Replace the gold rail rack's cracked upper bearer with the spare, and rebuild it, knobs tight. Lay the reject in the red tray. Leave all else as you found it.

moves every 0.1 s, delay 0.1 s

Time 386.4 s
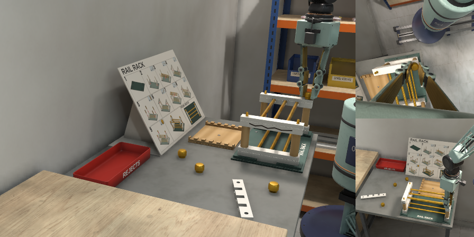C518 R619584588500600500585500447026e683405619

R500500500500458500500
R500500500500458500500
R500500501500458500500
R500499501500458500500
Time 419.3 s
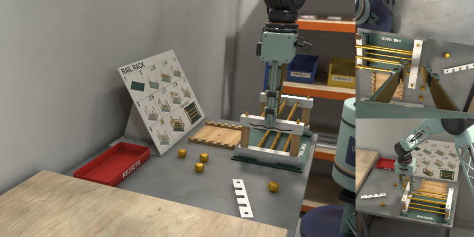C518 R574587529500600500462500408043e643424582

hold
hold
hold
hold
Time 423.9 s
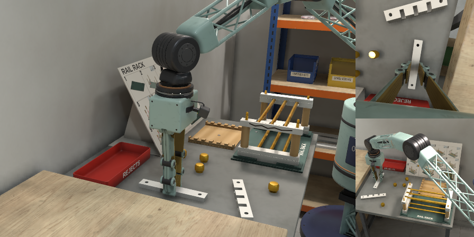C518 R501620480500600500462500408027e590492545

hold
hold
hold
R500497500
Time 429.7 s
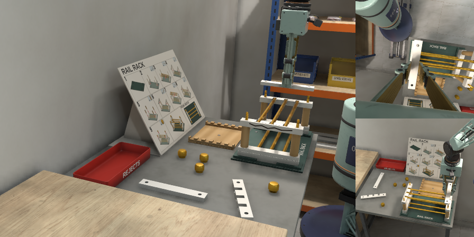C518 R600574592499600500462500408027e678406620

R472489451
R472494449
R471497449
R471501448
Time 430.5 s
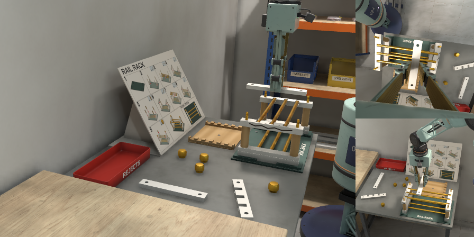C518 R579569550501600502462503408027e658414599

R472519451
R473523452
R475527454
R476533457
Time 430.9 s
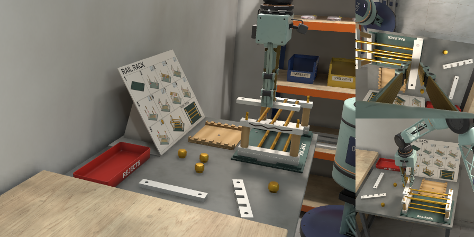C518 R568578527502600502462503408027e641425581

R478538461
R481545467
R485550474
R491552483
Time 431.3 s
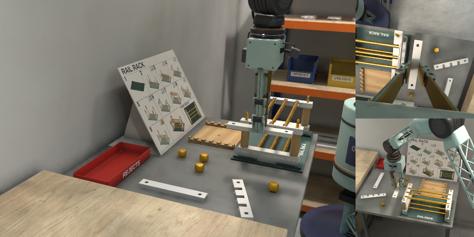C518 R560594512502600502462503408027e629438567

R495548490
R498537496
R500524499
R501512501
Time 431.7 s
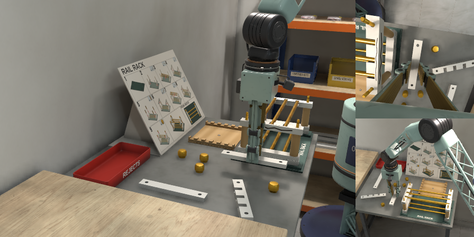C518 R558610508501600501462501408027e623444562

hold
hold
hold
R500508500
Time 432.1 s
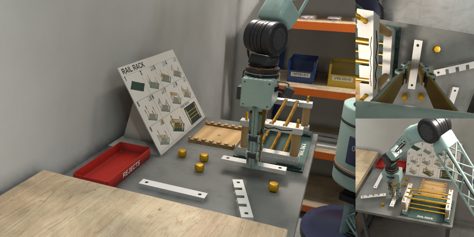C518 R559613508500600500462500408027e623445561

R500515500
R500517500
R500512500
R500506500
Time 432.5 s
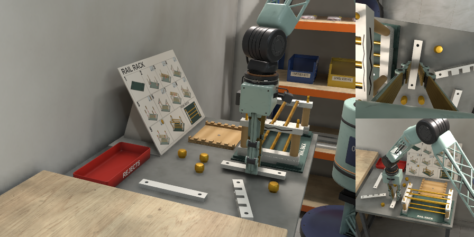C518 R559618508501600500462501408027e621448559

hold
hold
R500501500500500500515
hold
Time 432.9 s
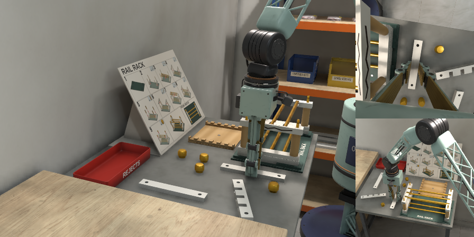C518 R558619508500600500462500408027e620448559

hold
R500500500
hold
hold
R500496500
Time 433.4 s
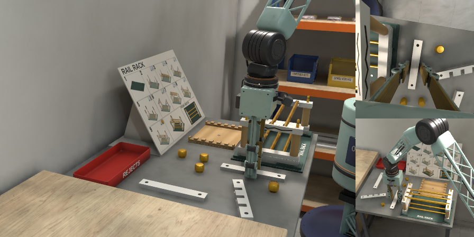C518 R558620508500600500462500408042e620448559

R500488500
R500478500500499500484
R500469500500497500500
R501461502500492500500
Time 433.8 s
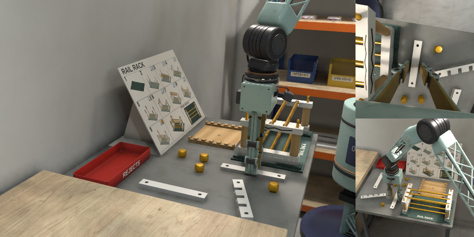C518 R558613508500600500463500407042e623444562

R503453507500485500500
R506450514501480500500
R508453520501476499500
R511458528501474499500
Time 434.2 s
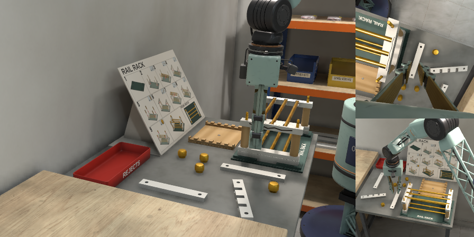C518 R560594512499600500485499401026e633433571

R514464535501472499500
R517471541501471499500
R519478545501470499500
R520484548501470499500
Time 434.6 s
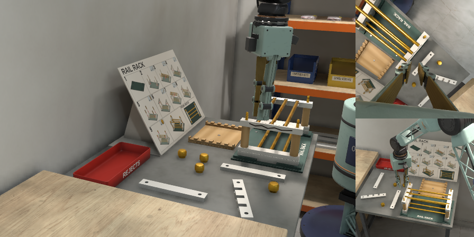C518 R565580527499600499526499403026e644423586

R520490549502469498500
R520496549502470498500
R520501550502471499500
R521504551502472499500
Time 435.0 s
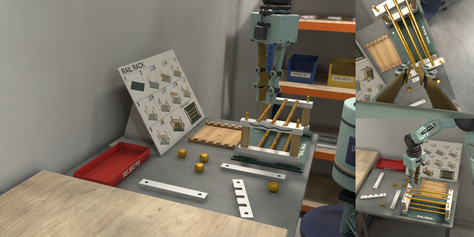C518 R573576548499600498565499424026e652416598

R520509549502474499500
R519515545503478499500
R517519540503482500500
R512520528502486500500
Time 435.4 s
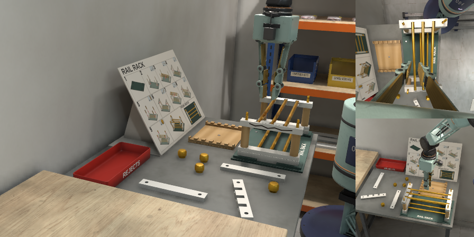C518 R580580568499600498587500452026e656413607

R506518516502492499500
R502513506502496499500
hold
hold
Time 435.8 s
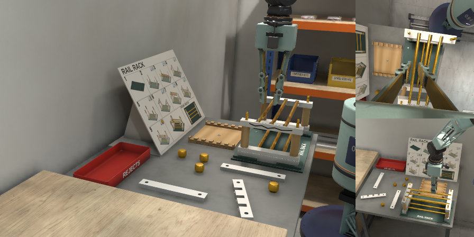C518 R582587574500600499592500462026e653414607

hold
hold
R500506500
R499512501
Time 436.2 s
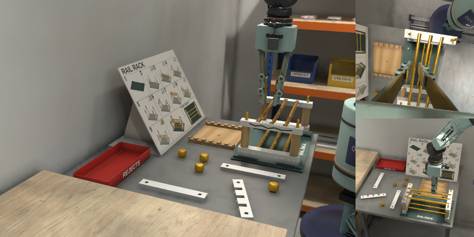C518 R582587574500600500592500462026e653414606

R499513501
R500508500500501500474
R500504500
R500503500
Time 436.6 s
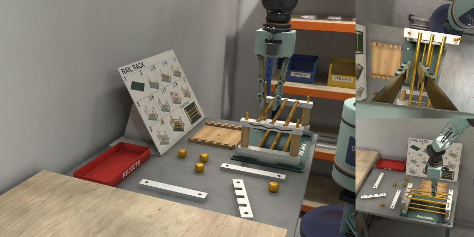C518 R582592574500600500592500461025e649416605

hold
hold
hold
hold
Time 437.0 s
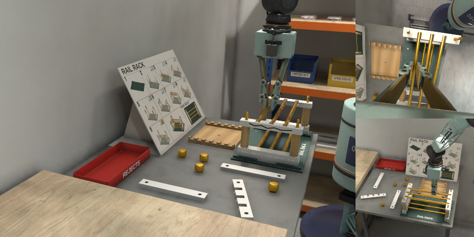C518 R582592575500600500592500461010e649416605

hold
R500488500
R500477500
R500472500
R499479500
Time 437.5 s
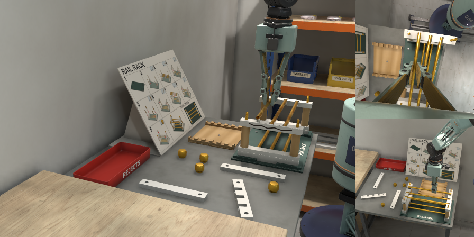C518 R582584574500600500592500461010e655413607

R500488500
hold
hold
hold
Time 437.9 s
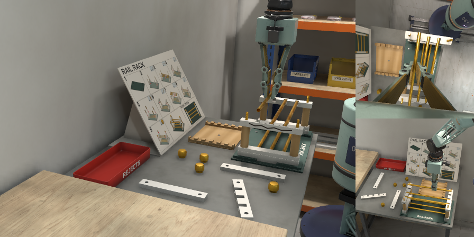C518 R582581574500600500592500461010e657413608

R495495502
R488492506
R476497512
R464507517
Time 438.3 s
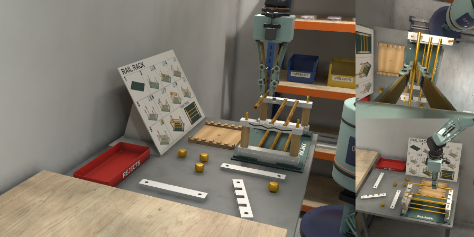C518 R578579576500600500592500461010e657412609

R457517520
R455523522
R455528522
R456531521
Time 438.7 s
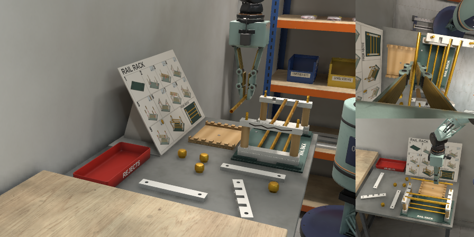C518 R558588584503600499592497461010e636421609

R459534519
R461537519
R465540517
R471541514
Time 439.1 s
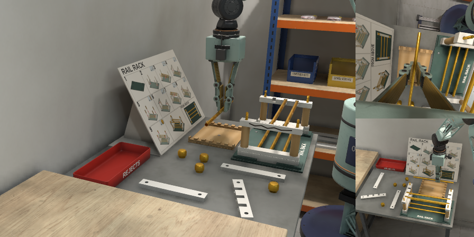C518 R543601591503600500592497461010e622429610

R481537509
R490530506
R496521502
R499513500
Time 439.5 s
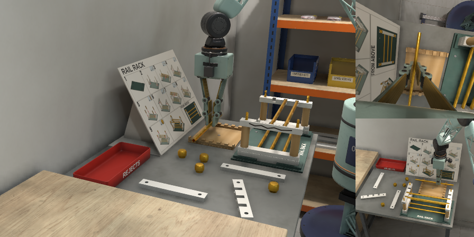C518 R535616594501600500592499461010e607440609

R501506499
hold
hold
hold
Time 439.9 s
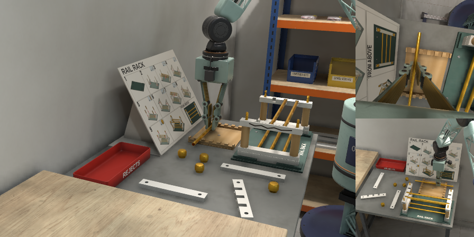C518 R535618594500600500592500461010e606440609

R500500500500500500514
hold
hold
hold
R500499500
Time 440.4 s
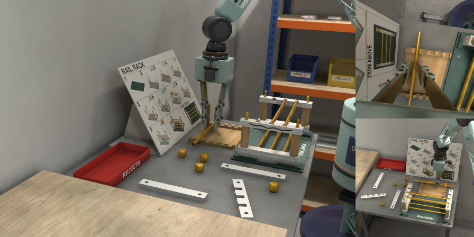C518 R535618594500600500592500461024e606440609

R500492500
R501482499
R509472495
R520468490500499500503
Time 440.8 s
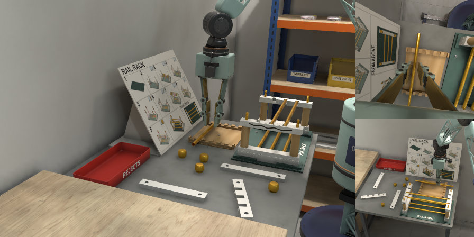C518 R537611593500600500592500461024e611436609

R532466485
R539466481
R544469478
R547471478
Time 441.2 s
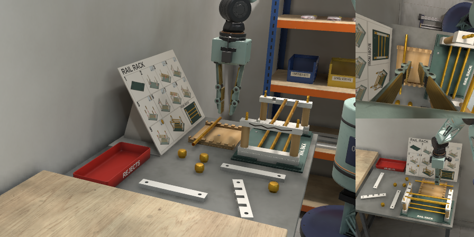C518 R550599587498600500592502462027e624427609

R548474477
R549476476
R550479476
R550483476
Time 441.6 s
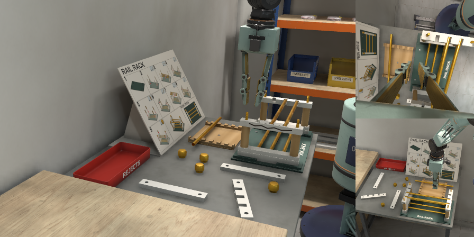C518 R573587578497600501592503462027e649415607

R547489478
R540497481
R526505487
R513511493
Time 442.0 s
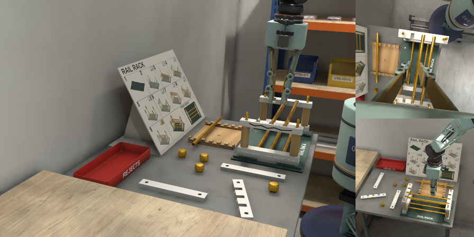C518 R590585571497600501592503462027e661412606

R503510498
R501504500
hold
hold
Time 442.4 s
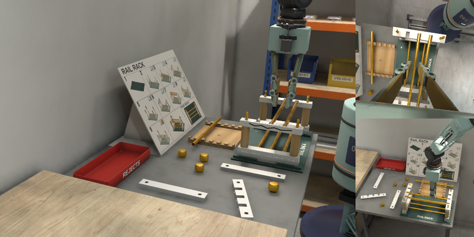C518 R591587570500600500592501462027e659412605

R500506501
R500511502
R500512501
R500508500500500500473
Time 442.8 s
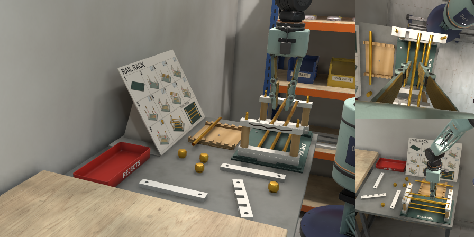C518 R591591571500600500592500462027e656413604

R499505500
R499503500
hold
hold
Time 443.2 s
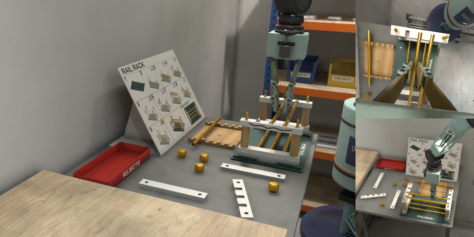C518 R591592571500600500592500462011e655414604

hold
hold
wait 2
R500488500
R500476500
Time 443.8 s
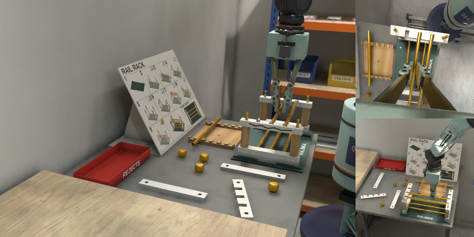C518 R591592571500600500592500462010e656414604

R500472501
R500479500
R500489500
hold
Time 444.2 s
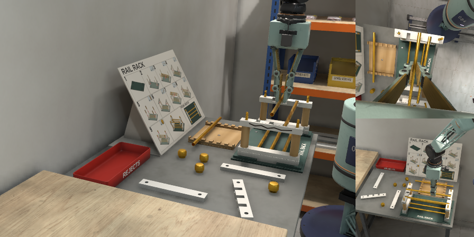C518 R591582571500600500592500462010e663411608

R500500500
hold
hold
hold
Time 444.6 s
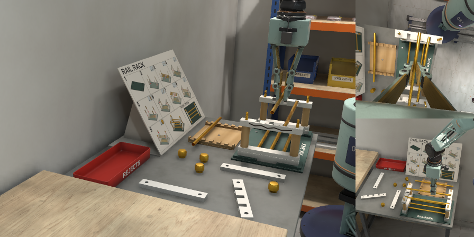C518 R591581571500600500592500462010e663411608

R495494502
R488488506
R474490513
R461498518
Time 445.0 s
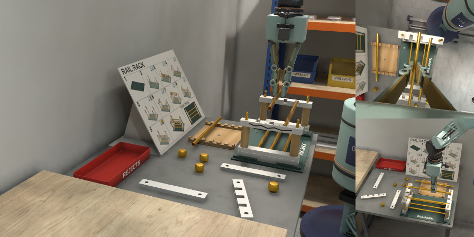C518 R586578573500600500593500462010e662411609

R453509522
R452517523
R453526522
R456531521
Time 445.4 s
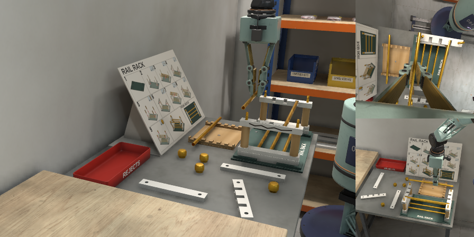C518 R566584581503600499592497462010e644417609

R461538518
R466543516
R474548512
R481549510
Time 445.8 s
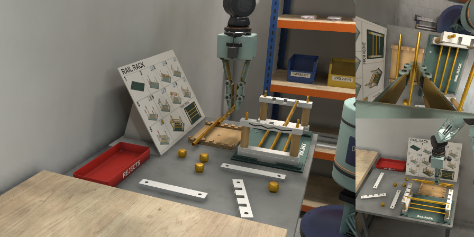C518 R551601587503600500592498462010e624428608

R489544505
R495535503
R499523501
R500514500
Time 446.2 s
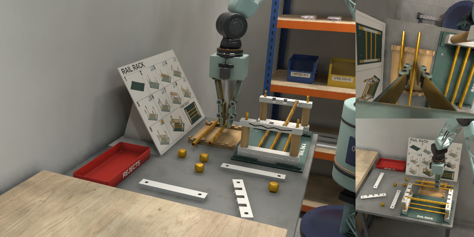C518 R548616589501600500592499462010e613435606

R501506499
hold
hold
hold
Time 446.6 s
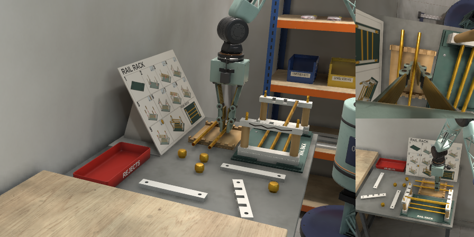C518 R548618588500600500592500462010e612436605

R500500500500501500514
hold
R500500500500500500500
hold
hold
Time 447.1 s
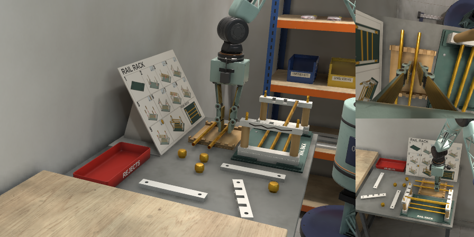C518 R548618588500600500592500461024e612436605

hold
R500496500
R500487500
R504477498500500500503
R512470494
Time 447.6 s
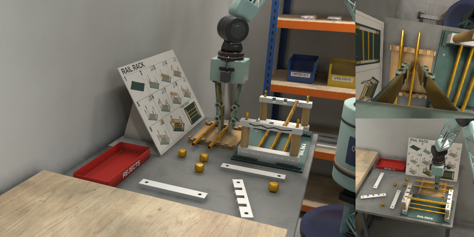C518 R548615588500600500592500461024e616433606

R524467489
R533466484
R541467480
R544470478
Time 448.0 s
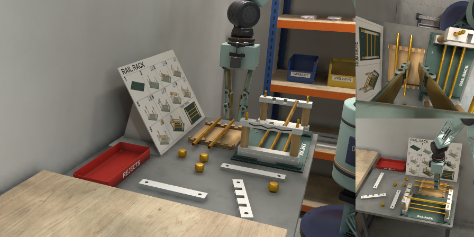C518 R559601584499600500592501461027e633423606

R545473478
R546475478
R547477477
R548480477
